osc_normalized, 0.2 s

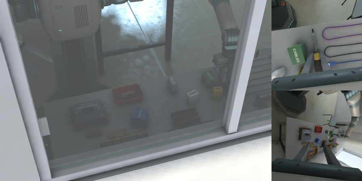R 554 -178 330, 0 71 -70, 0 70 71, 60. L 549 619 18, 0 0 -100, -1 100 0, 26. Base. Camera 1875 -185 1446, -68 19 -70, 28 96 -1

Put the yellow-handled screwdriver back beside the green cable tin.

[0.000, 0.000, 0.000, 0.000, 0.000, 0.000, 0.06, 0.001, -0.001, -0.015, 0.000, 0.000, 0.000, 1.00, 0.000, 0.000, 0.000]
